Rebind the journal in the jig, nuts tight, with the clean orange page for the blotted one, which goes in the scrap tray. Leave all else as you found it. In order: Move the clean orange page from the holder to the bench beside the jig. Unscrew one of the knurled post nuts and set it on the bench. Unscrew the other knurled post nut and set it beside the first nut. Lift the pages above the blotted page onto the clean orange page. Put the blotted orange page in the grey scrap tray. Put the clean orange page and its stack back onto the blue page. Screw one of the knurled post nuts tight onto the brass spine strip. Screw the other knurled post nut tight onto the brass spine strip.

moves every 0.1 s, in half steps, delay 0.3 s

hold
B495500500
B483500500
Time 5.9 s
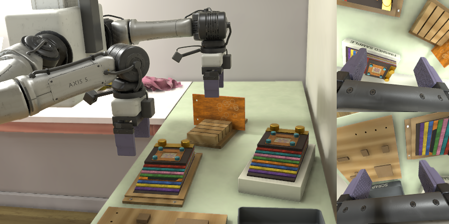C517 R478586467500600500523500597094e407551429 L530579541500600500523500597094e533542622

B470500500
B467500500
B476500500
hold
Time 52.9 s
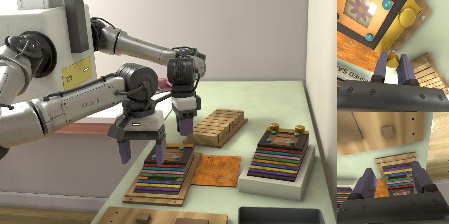C517 R482598470500600500403500523070e410563433 L508610545500600500489500599023e516575624

L502502530502612501500e508482532
L504502531502614501500e508478532
L505502529500612500500
L503504528500606500500
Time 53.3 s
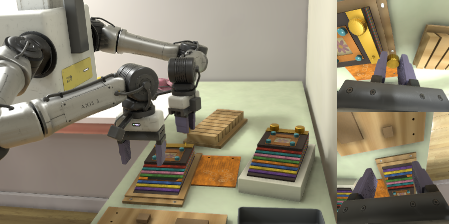C517 R482598470500600500403500523070e410563433 L508610551500600500564500577023e518570631

L503510525500596500500
L501522520500576500500
L503536514500554500500
L502550508502528501500
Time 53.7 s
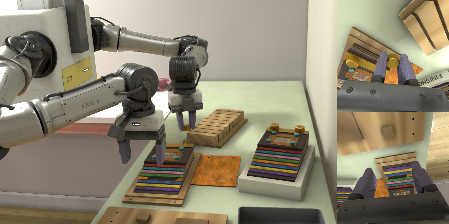C517 R482598470500600500403500523070e410563433 L509611557500600500599500511023e520566637

L501556503500512500500
L500556500
L500548500
L500534500
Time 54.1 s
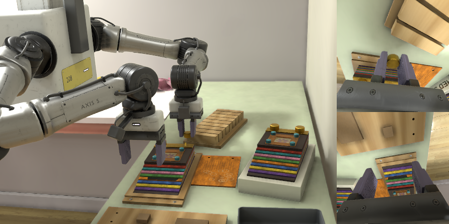C517 R482598470500600500403500523070e410563433 L510619559500600500598500478023e519568640

L500522500500500500510
hold
L500504500
hold
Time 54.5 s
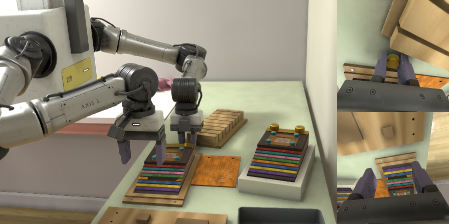C517 R482598470500600500403500523070e410563433 L509628560500600500597500477023e518574641

hold
hold
hold
hold
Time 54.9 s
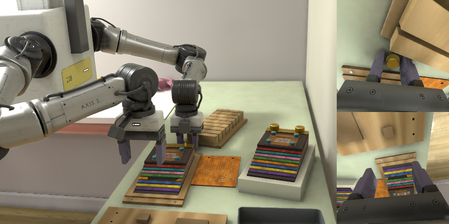C517 R482598470500600500403500523070e410563433 L509629560500600500597500477033e518575641

L500490500
L500478500
L500456500
L498440499500502500506e510464499
L498430496500510500500e512454496
L494434494500524500500
L489450491500546500500
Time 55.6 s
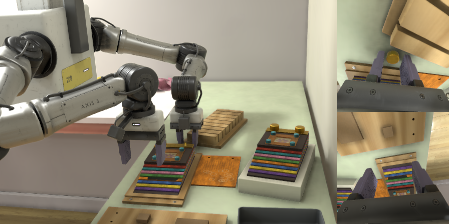C517 R482598470500600500403500523070e410563433 L509624559500600500597500477033e518572641

L484470487500566500500
L480486482502584501500
L478494479502596501500
L476498478500602500500
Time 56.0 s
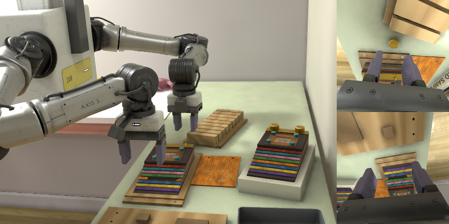C517 R482598470500600500403500523070e410563433 L508611558500600500592500461039e520564639

L475498479500604500500
L477498480500604500500
L477498480500604500500e500482474
L475498479500604500500e500482474
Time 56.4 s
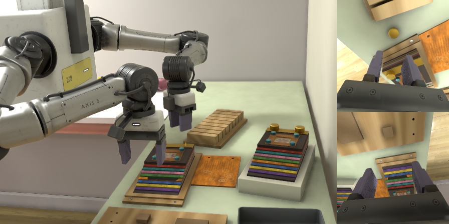C517 R482598470500600500403500523070e410563433 L504609554500600500550500413039e521561634

L476496478500604500500e498486470
L476498478500602500500e499486473
L478498479500602500500
L477498480500604500500
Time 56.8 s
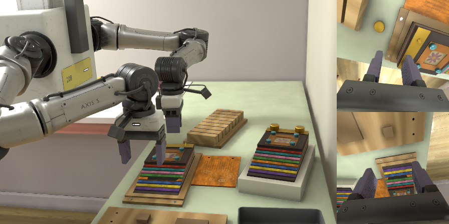C517 R482598470500600500403500523070e410563433 L499609550500600500478500402039e521558629

L477496480500602500500
L479498481500592500500
L482498484502578501500
L488500490502556501500
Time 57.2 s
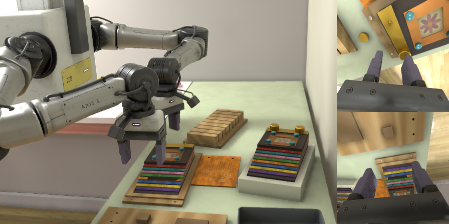C517 R482598470500600500403500523070e410563433 L494608546501600500418501442039e520555623

L493500493500536500500
hold
L498498499
L500500500499500502500
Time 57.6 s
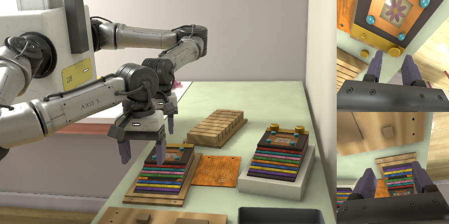C517 R482598470500600500403500523070e410563433 L490608543500600501400500494039e519554618

L500500500
L500500500500500500500
L500500500500500500493
L500506500
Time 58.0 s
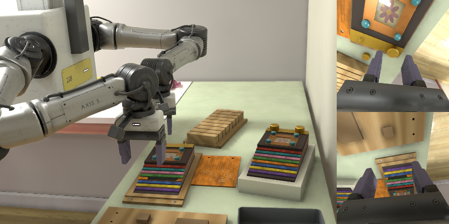C517 R482598470500600500403500523070e410563433 L490608542500600500400500501039e519554618

L500514500500502500500
L500524500500504500500
L500530500500506500500
L500528500
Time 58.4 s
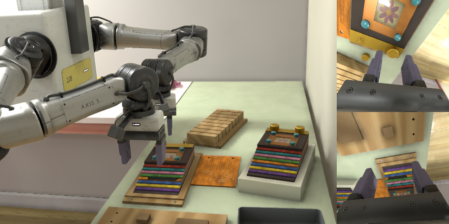C517 R482598470500600500403500523070e410563433 L490609542500600500400500502038e519554618

L499518502
L499508502500502500500
hold
hold
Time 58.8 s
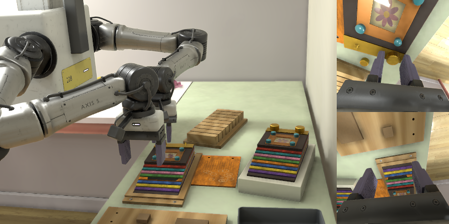C517 R482598470500600500403500523070e410563433 L490614542500600500400500505032e519558618

L500500500500500500467
L500502500
hold
hold
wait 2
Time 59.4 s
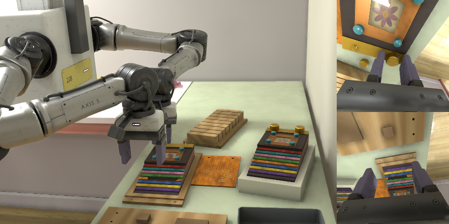C517 R482598470500600500403500523070e410563433 L490615542500600500400500506032e519558618

hold
hold
L500500500500454500500
L500500500500410500500
L500500500500386500500
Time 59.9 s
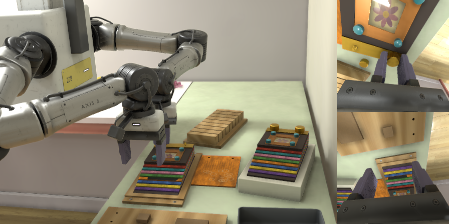C517 R482598470500600500403500523070e410563433 L490615542500600500400500506023e519558618

L500500500500384500500e497514501
L500500500500382500500
L500500500500382500500
L500500500500382500500
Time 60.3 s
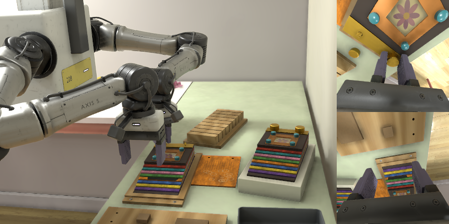C517 R482598470500600500403500523070e410563433 L490615542500600500410500457023e519561618

L500500500500382500500
L502500501500382500500
L502500501500382500500
L502500501500380500500e496518502
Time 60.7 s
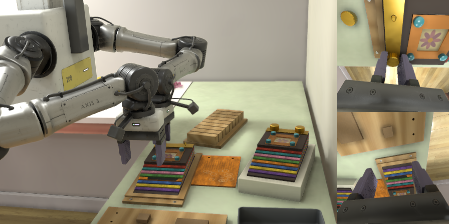C517 R482598470500600500403500523070e410563433 L490615542500600500471500404023e518565619

L500500500500380500500
L500500500500382500500
L500500500500382500500
L500500500500382500500
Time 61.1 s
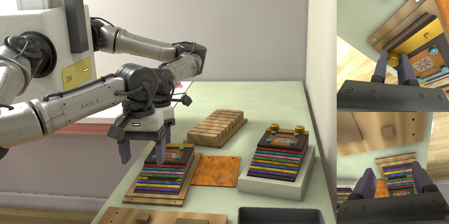C517 R482598470500600500403500523070e410563433 L490615542500600500552500415023e517569619

L500500500500382500500
L500500500500384500500
L500500500500384500500e493520500
L499500502500382500500e500500500
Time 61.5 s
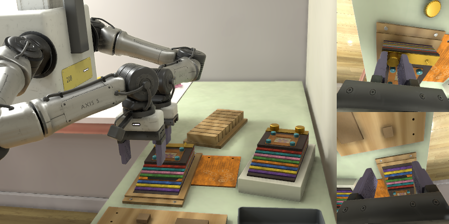C517 R482598470500600500403500523070e410563433 L490615542500600500598500482023e515575620

L499500502500382500500
L499500502500382500500e500500500
L500500500500382500500e501496498
L500500500500382500500e500498500
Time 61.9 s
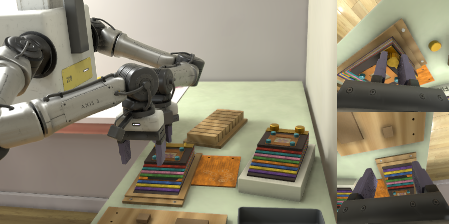C517 R482598470500600500403500523070e410563433 L490615542500600500580500560023e514578620

L500500500500382500500e501494498
L500500500500382500500
L498500499500390500510
L498500499500422500508e492518497
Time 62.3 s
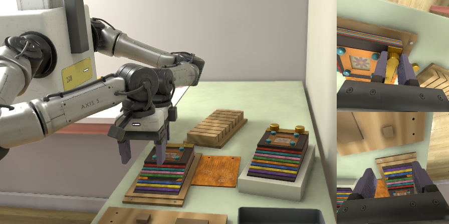C517 R482598470500600500403500523070e410563433 L490615542500600500509500600023e514579620

L498500499500468500500
L500500500500532500500
L500500500500584500500
L502500501500610500500
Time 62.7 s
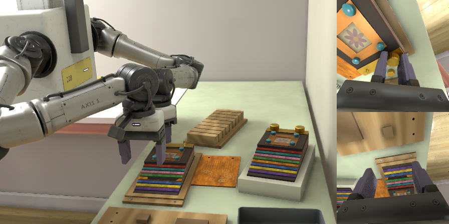C517 R482598470500600500403500523070e410563433 L490615542500600500440500580026e513581620

L500500500500616500500
L500500500500618500500e513464499
L500498500500618500500
L502498501500618500500
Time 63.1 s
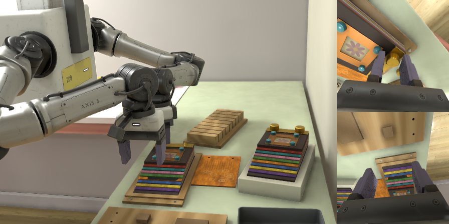C517 R482598470500600500403500523070e410563433 L490615542500600500481500598031e514578620

L500500500500618500500
L500500500500618500500
L500500500500618500500
L500500500500616500500e507468497
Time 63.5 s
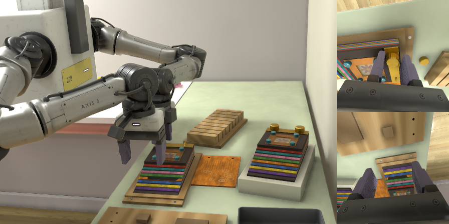C517 R482598470500600500403500523070e410563433 L490615542500600500560500580031e516571620

L500500500500616500500
L501498498500618500500
L500500500500618500500
L500500500500618500500
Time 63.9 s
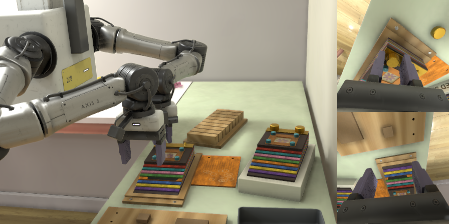C517 R482598470500600500403500523070e410563433 L490615542500600500600500510031e518566619

L500502500500618500500
L500500500500618500500
L500500500500616500500
L500500500500618500500e502476494
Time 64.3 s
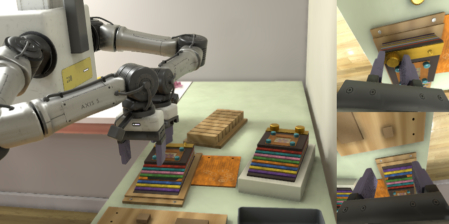C517 R482598470500600500403500523070e410563433 L490615542500600500574500433031e518562619

L500500500501618498500
L500498500500618500500
L500500500500616500500
L500500500500618500500
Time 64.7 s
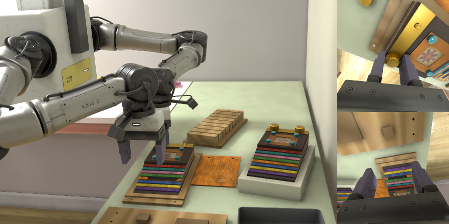C517 R482598470500600500403500523070e410563433 L490615542500600500500500400031e519558618

L500500500500618500500
L500500500500618500500
L500500500500610500469
L500500500500578500500e501484498
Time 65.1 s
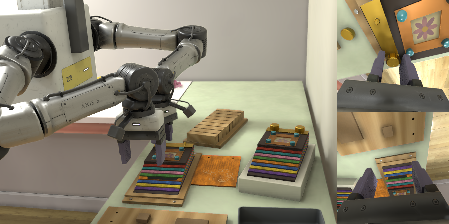C517 R482598470500600500403500523070e410563433 L490615542500600500433500425031e519555617

L500500500500540500500
hold
hold
L500500500500500500500
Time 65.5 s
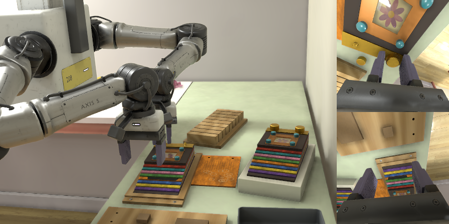C517 R482598470500600500403500523070e410563433 L490615542500600500400500500031e519552617

hold
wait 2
L500500500500456500500
L500500500500410500500
L500500500500386500500
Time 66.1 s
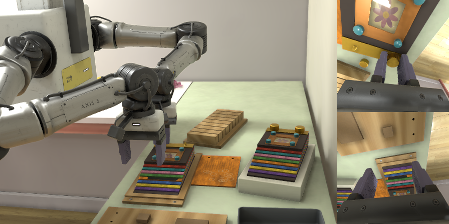C517 R482598470500600500403500523070e410563433 L490615542500600500400500505024e519552617

L500500500500384500500
L500500500500382500500
L500500500500382500500e498510499
L500500500500382500500
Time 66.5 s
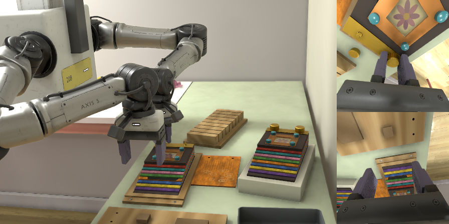C517 R482598470500600500403500523070e410563433 L490615542500600500410500457024e519554617

L500500500500382500500
L500500500500382500500
L500500500500382500500
L500500500500382500500
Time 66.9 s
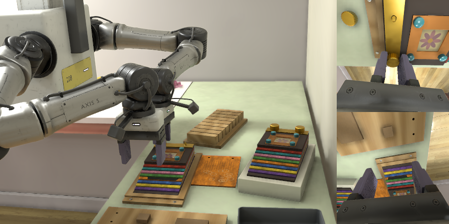C517 R482598470500600500403500523070e410563433 L490615542500600500471500404024e519556618

L500500500500382500500e497516501
L500500500500382500500
L500500500500382500500
L500500500500382500500
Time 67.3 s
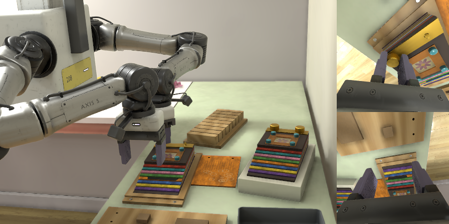C517 R482598470500600500403500523070e410563433 L490615542500600500552500415024e518561618

L500500500500382500500
L500500500500382500500e497514501
L500500500501382498500
L500500500501382498500
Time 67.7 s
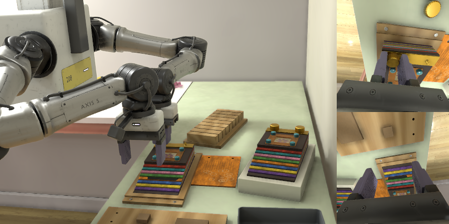C517 R482598470500600500403500523070e410563433 L490615542500600500598500481024e518565619

L500500500500382500500
L500500500498382499500
L500500500500384500500
L500500500500382500500
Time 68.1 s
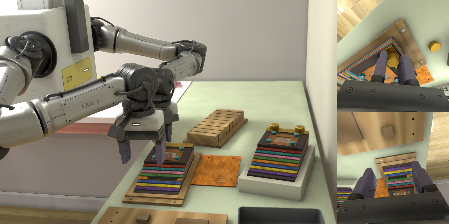C517 R482598470500600500403500523070e410563433 L490615542500600500580500560024e517569619

L500500500500382500500
L500500500500382500500e489526498
L500500500500390500510
L500500500500424500507
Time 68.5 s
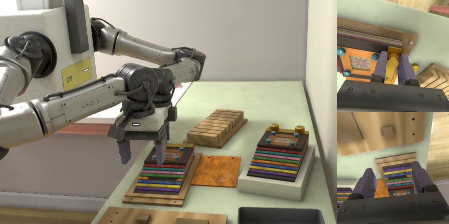C517 R482598470500600500403500523070e410563433 L490615542500600500520500598024e515575620

hold
L500500500500530500500
L500500500500582500500
L500500500500612500500
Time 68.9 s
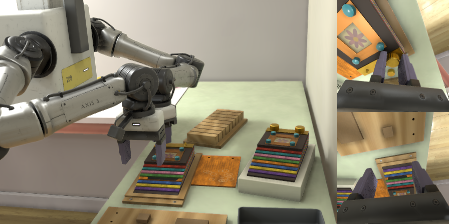C517 R482598470500600500403500523070e410563433 L490615542500600500441500581030e513580620

L500500500500618500500e513464499
L500500500500618500500
L500500500500618500500
L500500500500618500500
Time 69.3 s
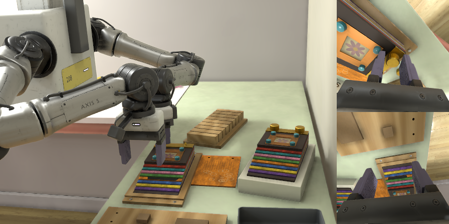C517 R482598470500600500403500523070e410563433 L490615542500600500481500598031e514577620

L500500500500618500500
L500500500500618500500
L500500500500616500500e507470497
L500500500502618501500
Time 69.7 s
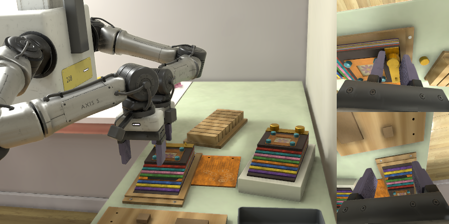C517 R482598470500600500403500523070e410563433 L490615542500600500560500580031e516571620

L500500500502618501500
L500500500500618500500
L500498500500616500500
L500500500500618500500
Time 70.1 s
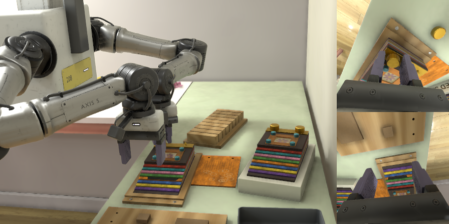C517 R482598470500600500403500523070e410563433 L490615542500600500600500509031e518565619

L500500500500618500500e504476498
L500500500500618500500
L500500500500618500500
L500500500500618500500
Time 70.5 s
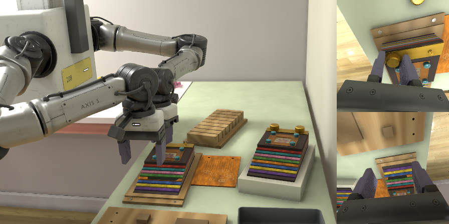C517 R482598470500600500403500523070e410563433 L490615542500600500574500433031e518562618

L500500500500618500500
L500500500500616500500
L500500500500616500500e501482496
L502500501500618500500
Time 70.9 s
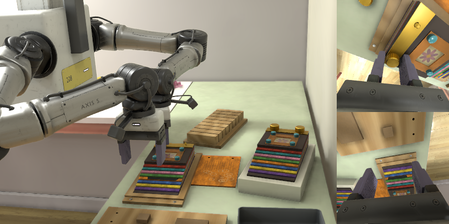C517 R482598470500600500403500523070e410563433 L490615542500600500510500400031e519558618

L500500500500618500500
L500500500500618500500
L500500500500612500469
L500500500500578500500
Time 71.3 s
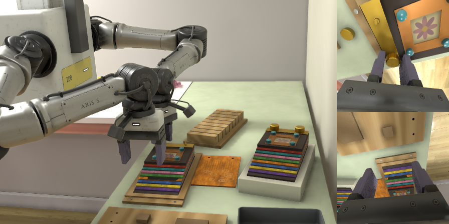C517 R482597470500600500403500523070e410562433 L490615542500600500426500433031e519554617

L500500500500538500500
L500500500500512500500
L500500500
hold
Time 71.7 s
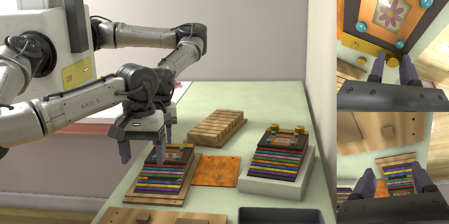C517 R482598470500600500403500523070e410563433 L490615542500600500400500500031e519553617

hold
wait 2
L500500500500456500500e499498497
L500500500500410500500
L500500500500386500500
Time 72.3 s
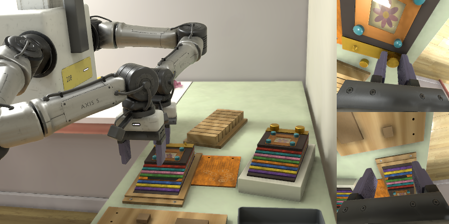C517 R482598470500600500403500523070e410563433 L490615542500600500400500505024e519552617

L500500500500384500500
L500500500500382500500
L500500500500382500500e498510499
L500500500500382500500
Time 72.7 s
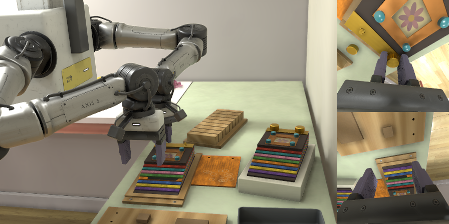C517 R482598470500600500403500523070e410563433 L490615542500600500415500448024e519553617

L500500500500382500500
L500500500500382500500
L500500500500382500500
L500500500500382500500
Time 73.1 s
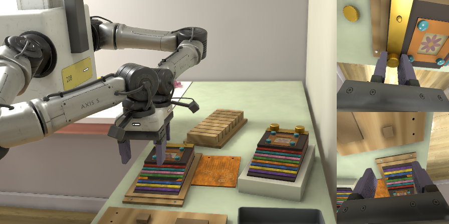C517 R482598470500600500403500523070e410563433 L490615542500600500482500402024e519556618

L500500500498382499500e497516501
L500500500498382499500
L500500500500382500500
L500500500500382500500
